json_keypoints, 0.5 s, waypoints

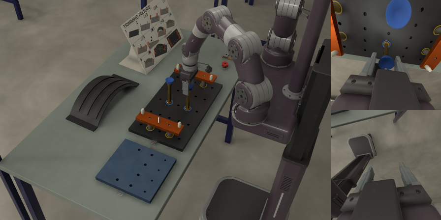R 76 -442 301, 0 -1 -100, 0 -100 1, 74. L 399 -28 152, 0 0 -100, 0 -100 0, 52. Base. Camera -126 1232 1320, 33 -64 -69, -89 -46 0
{"right": {"points": [75.8, -440.8, 421.3, 76.1, -394.7, 301.0, 75.8, -488.5, 301.6]}, "left": {"points": [399.2, -27.9, 271.7, 398.9, -64.1, 151.7, 398.8, 8.2, 151.7]}, "base": [0.0, 0.0, 0.000]}

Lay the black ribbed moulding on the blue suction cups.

{"right": {"points": [75.8, -440.9, 421.2, 76.1, -394.8, 300.9, 75.8, -488.6, 301.6]}, "left": {"points": [399.5, -28.5, 333.6, 399.2, -64.6, 213.6, 399.0, 7.7, 213.6]}, "base": [0.1, -0.1, 0.000]}
